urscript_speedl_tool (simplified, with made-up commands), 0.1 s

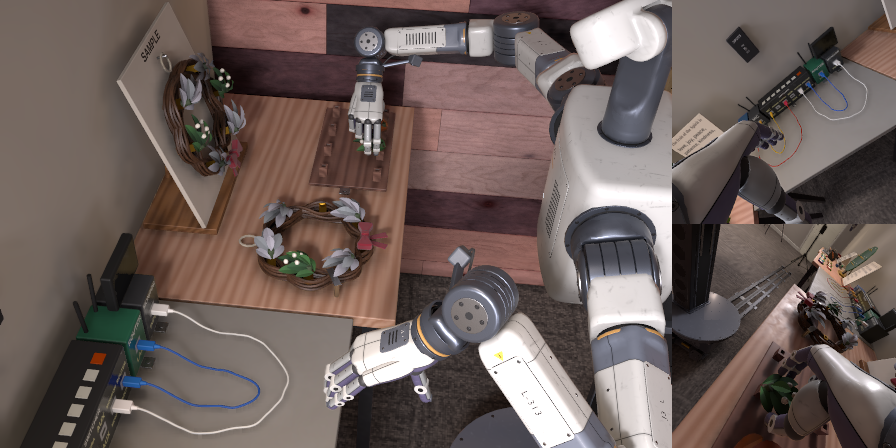R 99 1095 1535, 3 100 0, -12 0 -99, 53, tips 15 12 124, 24 80 125, 6 80 125, -10 40 66, -21 39 59. L 67 857 648, 0 100 0, 99 0 -12, 96, tips 15 12 123, 21 -106 124, 4 -106 125, -13 -107 122, -28 -104 102. Base. Camera 1141, 1 66 75, 100 -1 0

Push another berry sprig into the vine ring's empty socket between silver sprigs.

right: speedl(in_tool([0.000, 0.000, 0.000, 0.00, 0.00, 0.00]), a=5)
right: rq_move(157)
right: set_thumb([0.001, 0.043, -0.009])
right: set_index([-0.010, -0.027, -0.010])
right: set_middle([0.000, -0.028, -0.009])
right: set_ring([0.000, 0.000, -0.016])
right: set_little([0.002, -0.005, -0.016])
left: speedl(in_tool([0.000, 0.000, 0.000, 0.00, 0.00, 0.00]), a=5)
left: rq_move(0)
left: set_thumb([0.000, 0.000, 0.000])
left: set_index([0.000, 0.000, 0.000])
left: set_middle([0.000, 0.000, 0.000])
left: set_ring([0.000, 0.000, 0.000])
left: set_little([0.000, 0.000, 0.000])
set_base([0.000, 0.000, 0.00])
